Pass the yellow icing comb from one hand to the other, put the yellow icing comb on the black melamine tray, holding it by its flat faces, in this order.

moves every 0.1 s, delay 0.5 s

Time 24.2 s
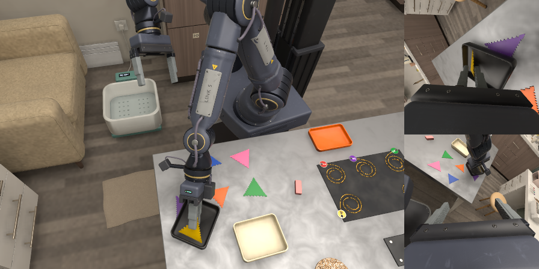C556 R471647392519564425436450442110e476592511 L496688305494573432532566568022e518588396

L504501508501500500500e497501508
L505501509
L505501510
L505500510500499500500
L505496510
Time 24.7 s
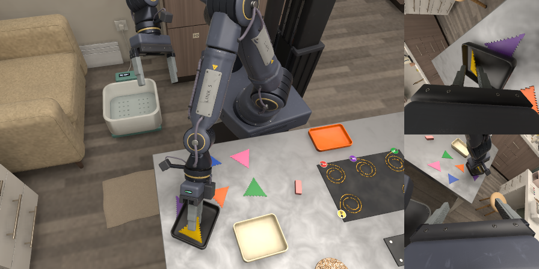C556 R471647392519564425436450442110e476592511 L496688306494573432532566568028e519588395

L505492510e511495509
L506488511e516493511
L507482512500500500540e522490512
L507474514500500500540e533487514
L508467516500500500540e541488519
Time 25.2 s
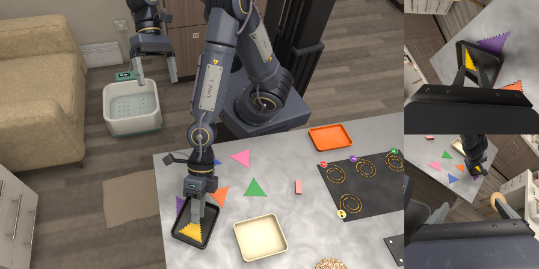C556 R471647392519564425436450442110e476592511 L498689310494574432532565569028e517588400

L509462518500500500540e547490522
L509459519500500500540
L509460518500500500540
L509461517500499500540
L508468514500499500540
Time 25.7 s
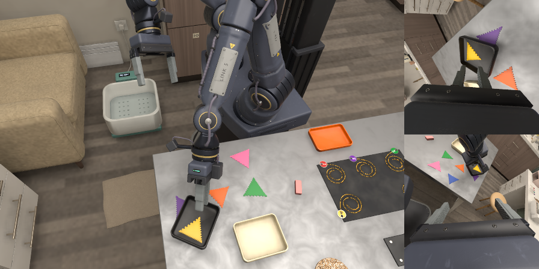C556 R471647392519564425436450442110e476592511 L501679317494574433532565569028e528583407

L505478509500500500528
L503488504
hold
L501499500499499499500
L501499501
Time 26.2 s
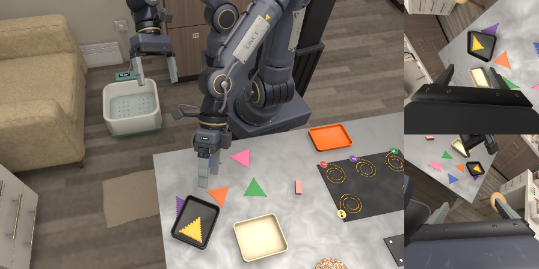C556 R471647392519564425436450442110e476592511 L506659326494574433532565569090e553580418

hold
hold
hold
hold
hold
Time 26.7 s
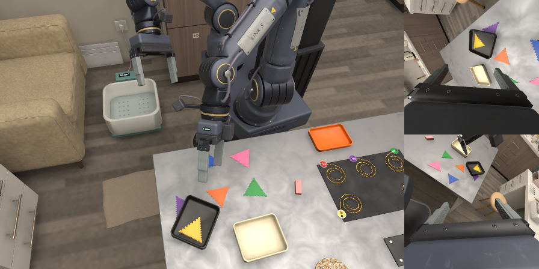C556 R471647392519564425436450442110e476592511 L506655327495574433532565569110e557581421

hold
hold
hold
hold
hold
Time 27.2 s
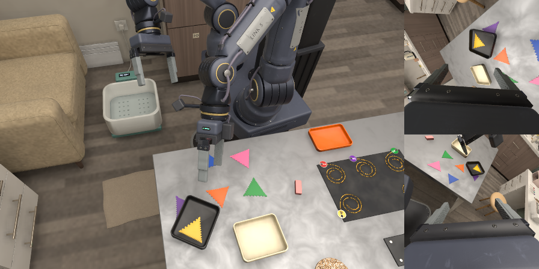C556 R471647392519564425436450442110e476592511 L506655328495574433532565569110e557581422

hold
hold
hold
hold
hold
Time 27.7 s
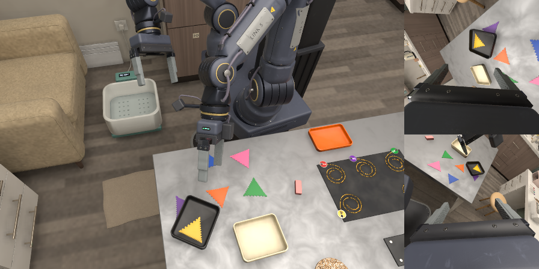C556 R471647392519564425436450442110e476592511 L506655328495574433532565569110e557581422

done
